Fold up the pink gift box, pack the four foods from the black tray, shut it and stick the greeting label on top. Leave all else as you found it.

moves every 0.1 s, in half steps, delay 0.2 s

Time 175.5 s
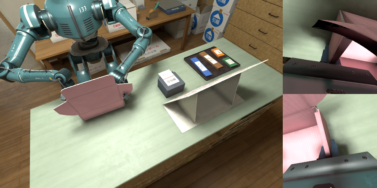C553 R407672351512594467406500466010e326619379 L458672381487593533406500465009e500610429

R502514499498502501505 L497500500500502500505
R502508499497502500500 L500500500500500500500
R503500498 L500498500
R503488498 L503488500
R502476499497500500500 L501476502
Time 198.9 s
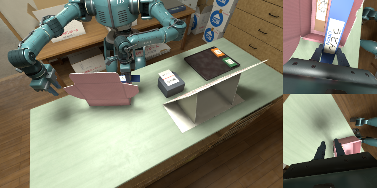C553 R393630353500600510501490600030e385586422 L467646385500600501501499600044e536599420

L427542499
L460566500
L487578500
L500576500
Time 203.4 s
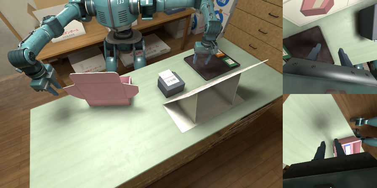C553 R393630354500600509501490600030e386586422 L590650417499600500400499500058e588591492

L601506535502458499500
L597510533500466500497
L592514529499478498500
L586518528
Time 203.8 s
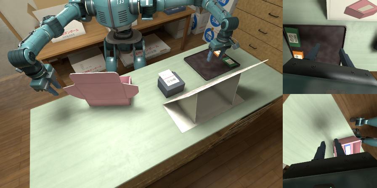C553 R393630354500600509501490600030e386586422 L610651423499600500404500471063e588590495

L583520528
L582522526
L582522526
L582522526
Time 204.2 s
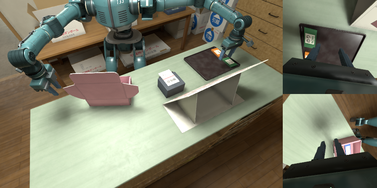C553 R393630354500600509501491600030e386586422 L630655429500600500406500465060e588592491

L563518521
L529508508
hold
hold
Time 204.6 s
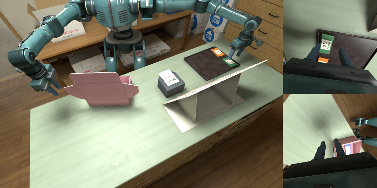C553 R393630353500600509501491600030e386586422 L644659434499600500406499465060e587595482

hold
hold
hold
L503500498
hold
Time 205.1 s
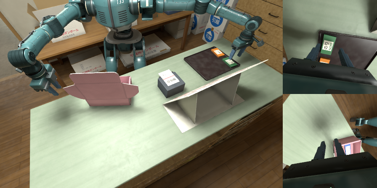C553 R393630354500600510501490600030e386586422 L644659434500600500406500465060e587595482

hold
L499500498
hold
L499506498
L500528497500502500500
L504550495
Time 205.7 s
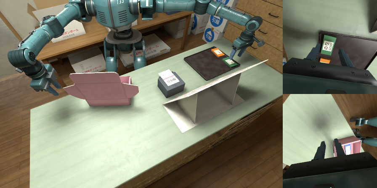C553 R393630354500600510501490600030e386586422 L645659434500600500406500465060e587595481

L504550495500502500500
L502536499
L501528502
L500524500
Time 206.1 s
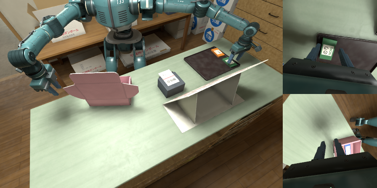C553 R393630353500600510501490600030e386586422 L645669433500600500406500467060e586599477

L500516500
hold
hold
L499498498500500500485
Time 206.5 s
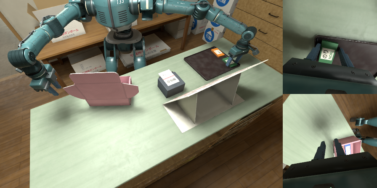C553 R393630354500600510501490600030e386586422 L645673433500600500406500467060e586600476

hold
L500500500
hold
hold
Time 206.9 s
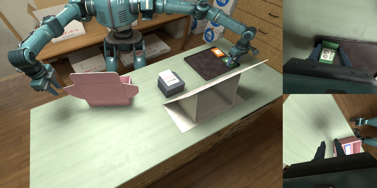C553 R393630354500600510501490600030e386586422 L645673433500600500406500467050e586600476

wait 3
L500502500
hold
hold
L498464501
L498426501
L500410503
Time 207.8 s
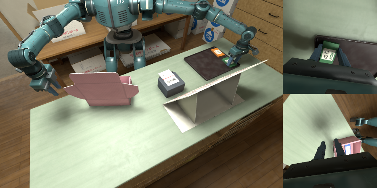C553 R393630353500600510501490600030e386586422 L645670433500600500406500467049e586599477

L494414499500502500500
L478422494500508500500
L456432485501516502500
L429460475501528502500
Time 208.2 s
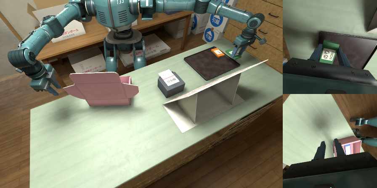C553 R393630353500600510501490600030e386586422 L643651432501600500405500469049e587594484

L408488467500538500500
L396502465500540503500
L395502463500540503500
L395504463501540502500
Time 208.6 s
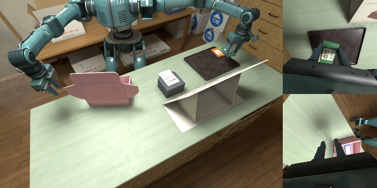C553 R393630354500600510501490600030e386586422 L624646426501600500400501494049e588590492

L395504463501540502500
L394502462500540503500
L395502463500540503500
L395502463500540500500
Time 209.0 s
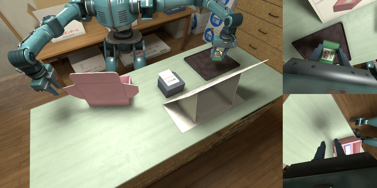C553 R393630354500600510501490600030e386586422 L598646417500600500404500528049e588590493

L397502462500540500500
L397502462501542502500
L398502464501540502500
L398502464498540501500
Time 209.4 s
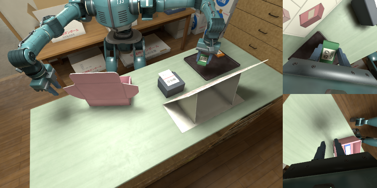C553 R393630354500600510501490600030e386586422 L578646410500600500415500553049e588593485

L398502464498540501500e490514440
L398502464500540500500e487512432
L397502462500540500500e479512426
L397500462500540500500
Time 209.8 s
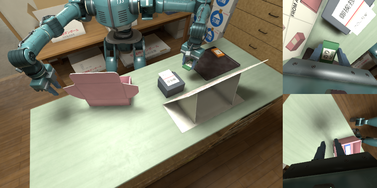C553 R393630354500600509501491600030e385586422 L556647403500600500435500576049e585596472

L396500465501540502500
L398502464501540502500
L397502462498540501500
L398502464498540501500
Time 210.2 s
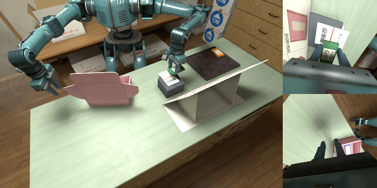C553 R393630354500600509501491600030e386586422 L530647394500600501465499594049e578600455

L398500464500538500500
L396500468500538500500e435504426
L396500471498536501500e433500433
L395500476498522501500e429498438
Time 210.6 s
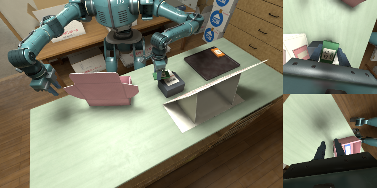C553 R393630353500600509501491600030e386586422 L510647387500600501491499600049e565602438

L394500482498508501500
L392498486
L392500489497500500500
L392500489
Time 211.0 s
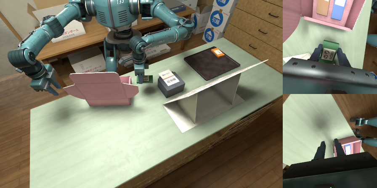C553 R393630354500600509501491600030e386586422 L486647383500600500501500600049e548602425

L392498489
L392498489498500501500
L392498489496500501500
L393498490e400488483
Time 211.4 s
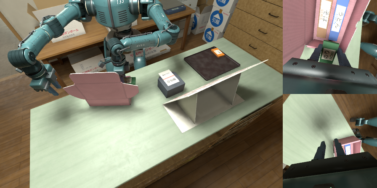C553 R393630354500600510501490600030e386586422 L459647381500600499501501600049e527602417

L392500489e396486491
L392504489e396488501
L400516490497500502500
L432544493
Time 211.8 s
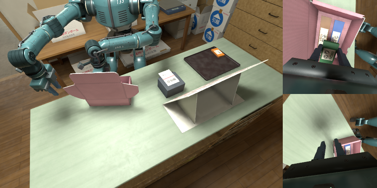C553 R393630354500600510501490600030e386586422 L435647379500600498501502600049e504600415

L468572497
L490578497
L499572498500500500500
L502556499
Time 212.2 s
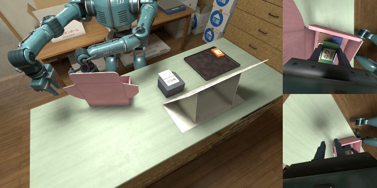C553 R393630353500600510501490600030e386586422 L428662378500600497501503600049e494605418

L501542502
L502524499
hold
L500500500
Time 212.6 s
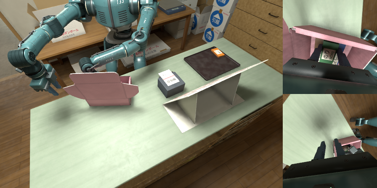C553 R393630354500600509501490600030e386586422 L428669378500600497501503600049e493610419

hold
hold
hold
L501500502
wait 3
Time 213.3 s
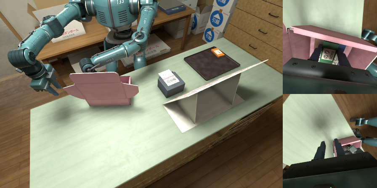C553 R393630354500600510501490600030e386586422 L428669378500600497501503600049e493610419

L500500500500500500514
L500500500500500500510
hold
hold
L500474500
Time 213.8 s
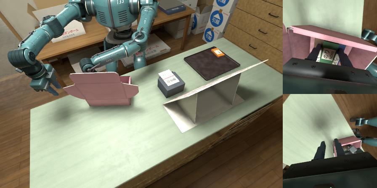C553 R393630354500600510501490600030e386586422 L428669378500600497501503600059e493610419

L500428500
L508402501e516448488
L527406502e533452488
L556432505e560470487
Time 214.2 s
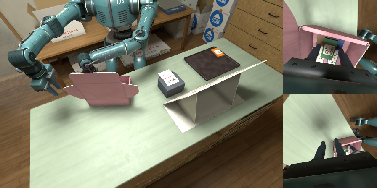C553 R393630354500600509501491600030e386586422 L430654379500600496501504600059e495604417

L586468508503500500500e591492492
L604494509
L611502512
L611502512503500498500
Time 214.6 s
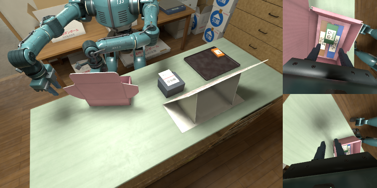C553 R393630354500600510501490600030e386586422 L449647380499600497501503600059e513601415

L611504512504500499500
L610504513
L611502515e596498535
L609502519503498498505
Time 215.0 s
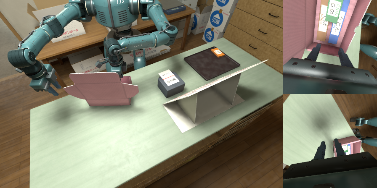C553 R393630354500600510501490600030e386586422 L470647382499600498501502600059e536603420

L606502525
L602502536503496500504
L598500547501494502500
L597502553502492499504
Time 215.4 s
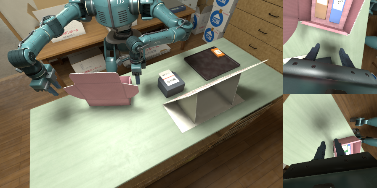C553 R393630354500600510501490600030e386586422 L497648389499600500498500600065e556603430

L595504554502492499500
L593504555502492499504
L593502555500492500500
L593502555500494500503
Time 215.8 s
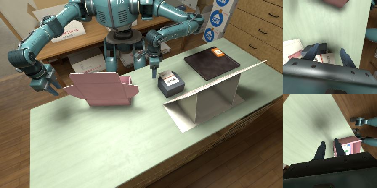C553 R393630354500600510501490600030e386586422 L515648399500600500493500600073e573602448

L595502557502494499500
L595502554502492499504
L595502554500492500500
L592502553500492500504
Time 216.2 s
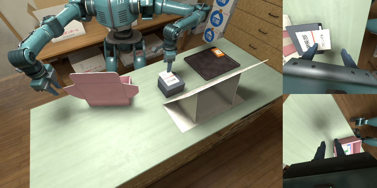C553 R393630354500600510501490600030e386586422 L537649411500600500488500599080e584598470

L593502555500492500500
L593502555500492500504
L595502554500492500500e499478593
L595502554502492499504e493482585
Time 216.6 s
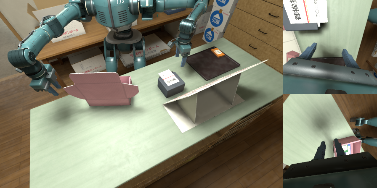C553 R393630354500600510501490600030e386586422 L557649423500600500482500598088e588590493

L595502554502494499500
L593504555500494500504
L593502555500492500500
L595502554500492500504
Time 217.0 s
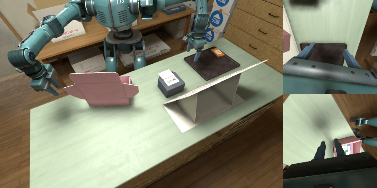C553 R393630354500600510501490600030e386586422 L579650435499600500477500597096e586586510

L595504554499492498500
L592506553499492498500e488498531
L588508551e491502524
L583514548502498499500e495504514
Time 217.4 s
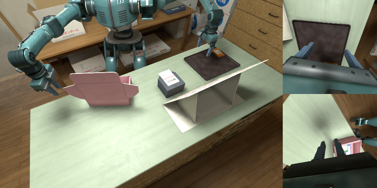C553 R393630354500600510501490600030e386586422 L600651447499600500471500596100e582583519

L578518544502498499500e498502507
L577520543499498498505
L575522544
L575522544
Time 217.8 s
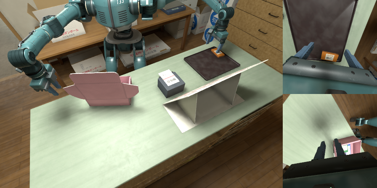C553 R393630354500600509501491600030e386586422 L618655457499600500470500595104e582584521

L575522544502500499497
L557518533
L526508515
L507500502499500498500
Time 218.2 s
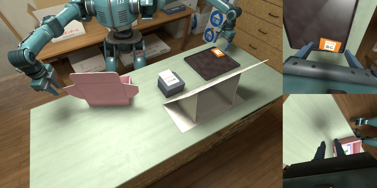C553 R393630354500600510501490600030e386586422 L633659466499600501470499595102e583586519

hold
hold
hold
hold
hold
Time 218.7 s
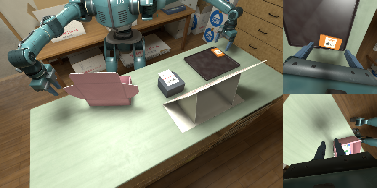C553 R393630354500600510501490600030e386586422 L634659466500600500470500595102e583586519

hold
L499500498
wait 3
L500528500
L501552502500502500500
L500552500
L500540500
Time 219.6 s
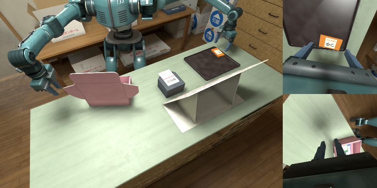C553 R393630354500600509501491600030e386586422 L633663466500600500470500595102e583587518

L500530500
L500526500
L500516500
hold
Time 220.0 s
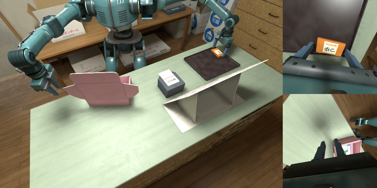C553 R393630354500600510501490600030e386586422 L633672466500600500471500596102e584589515

L500500500
L500500500500500500483
hold
hold
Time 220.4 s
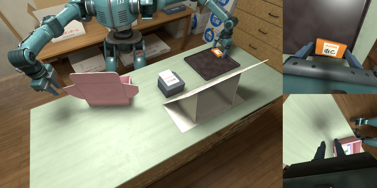C553 R393630354500600510501490600030e386586422 L634673466500600500471500596095e584589515

hold
hold
hold
L500462500
L500424500
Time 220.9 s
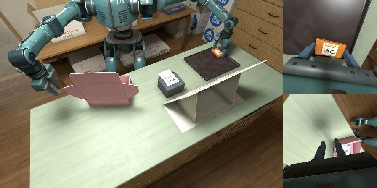C553 R393630354500600510501490600030e386586422 L634673466500600500471500596089e584589515

L500408503
L496412498
L482420489e494488515
L462432476501502502500e494492512
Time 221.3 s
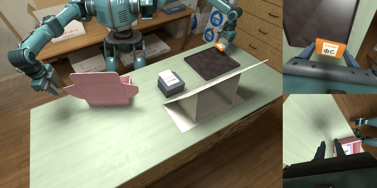C553 R393630354500600509501490600030e386586422 L633655465500600500471500596089e582584520

L436460458500506500500
L418488447500506500500
L411500441501506502500
L409502438500508503500
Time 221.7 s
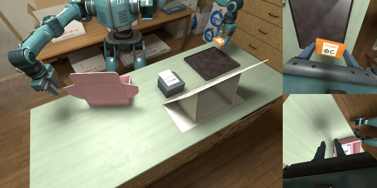C553 R393630354500600510501490600030e386586422 L620646457501600500473500596089e581583522

L409502438500508503500
L410502440500506500500
L410502440500506500500
L409502441501506502500
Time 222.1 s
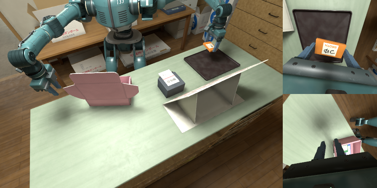C553 R393630354500600509501491600030e386586422 L598646443501600500479500598089e583582517

L410500440501506502500e517520452
L410500440498506501500e515522444
L410500440498508501500e514522435
L409502441500508500500e511526424
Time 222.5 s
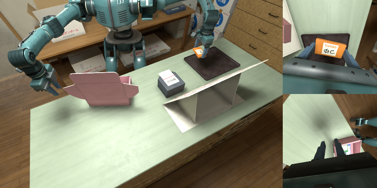C553 R393630354500600509501491600030e386586422 L580646431500600500483500599089e586586506

L410502440500506500500
L410502440501506502500
L410500440501508502500
L409502441500506500500
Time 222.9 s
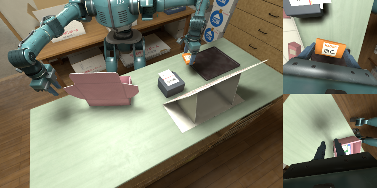C553 R393630354500600510501490600030e386586422 L560646418500600500488500599089e588592488

L410502440500506500500
L410500440500508500500
L410500440498506501500e464520405
L410500440498506501500e455516406
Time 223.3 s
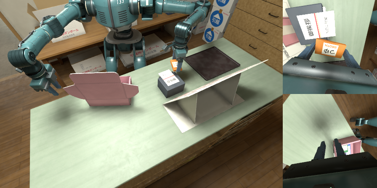C553 R393630354500600509501491600030e386586422 L539647405500600501493499600089e583599466

L411502441500506500500e449512408
L409502441500506500500e443514413
L407500445498508501500
L404500452
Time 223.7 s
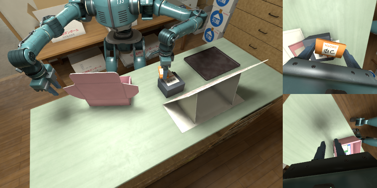C553 R393630353500600510501490600030e386587422 L519647392500600501498499600089e571602445

L400500460497504500500
L397498469
L394498479497500500500
L392498483
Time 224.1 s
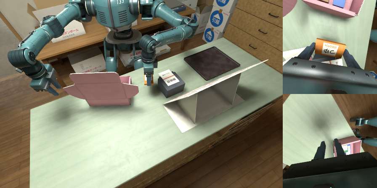C553 R393630353500600509501491600030e386586422 L497647383500600500501500600089e555604430

L392498483496500501500e420494457
L394498485
L395504486
L402514486497500500500
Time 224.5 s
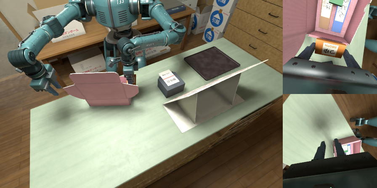C553 R393630354500600509501491600030e386586422 L470647380500600498501502600089e537604420

L433544490
L466570495
L490578497
L500572500
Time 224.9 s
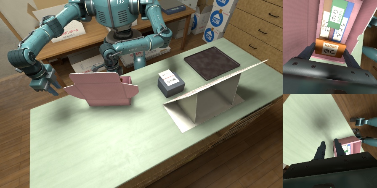C553 R393630354500600510501490600030e386586422 L458658378501600497501503600089e523608417

L501556502
L502542499
L502522499
hold
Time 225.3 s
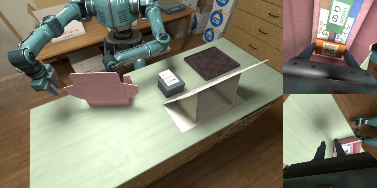C553 R393630354500600509501491600030e386586422 L458668378500600497501503600089e522614419

hold
L500500500
L500500500500500500514
L500500500500500500510
hold
